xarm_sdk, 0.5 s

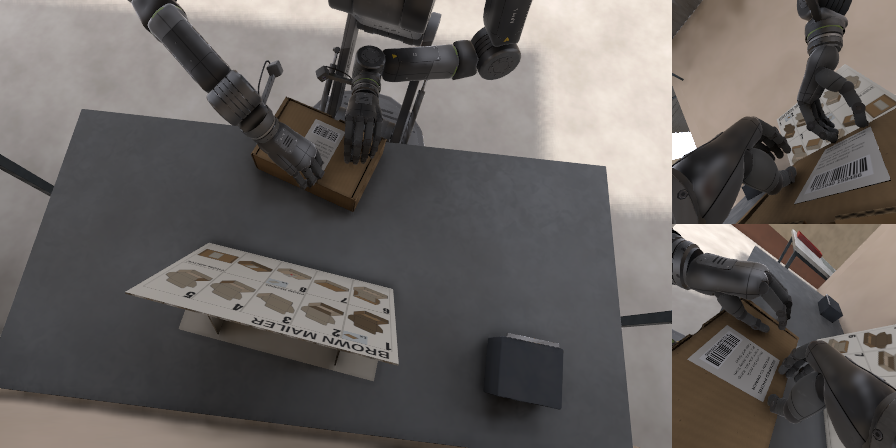R 431 -34 870, 0 1 -100, 13 99 1, 35, tips 19 22 124, 21 71 125, 5 73 125, -13 73 121, -28 75 109. L 377 60 879, 83 18 -53, -51 -12 -85, 20, tips 15 -30 124, 21 -65 125, 4 -65 126, -12 -65 122, -28 -68 109. Base. Camera 765 153 1655, -29 -9 -95, -33 94 1
right.set_servo_cartesian([431.2, -34.0, 869.6, 179.6, 0.0, 172.7])
right.set_gripper_position(309)
right.move_thumb(18.6, 22.2, 123.8)
right.move_index(20.7, 71.3, 124.7)
right.move_middle(5.3, 72.8, 124.6)
right.move_ring(-12.9, 72.5, 121.4)
right.move_little(-27.6, 74.6, 109.4)
left.set_servo_cartesian([376.8, 59.9, 879.4, -121.7, -0.1, -77.5])
left.set_gripper_position(180)
left.move_thumb(15.3, -29.8, 123.9)
left.move_index(21.3, -64.9, 125.0)
left.move_middle(4.1, -65.2, 125.5)
left.move_ring(-12.0, -65.3, 121.7)
left.move_little(-27.8, -68.1, 109.4)
base.move(0.0, 0.0, 0.0)

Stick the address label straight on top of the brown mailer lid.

right.set_servo_cartesian([479.9, -24.2, 866.1, 179.5, 0.1, 172.8])
right.set_gripper_position(272)
right.move_thumb(14.7, 21.6, 123.9)
right.move_index(20.9, 71.9, 124.9)
right.move_middle(3.9, 72.7, 125.1)
right.move_ring(-12.9, 72.6, 121.4)
right.move_little(-27.5, 74.4, 109.4)
left.set_servo_cartesian([377.7, 59.5, 875.0, -122.0, 0.1, -77.5])
left.set_gripper_position(312)
left.move_thumb(15.2, -14.5, 126.1)
left.move_index(21.3, -64.5, 125.0)
left.move_middle(4.1, -65.4, 125.6)
left.move_ring(-12.0, -64.9, 121.6)
left.move_little(-27.7, -67.7, 109.4)
base.move(0.3, 0.1, 0.0)
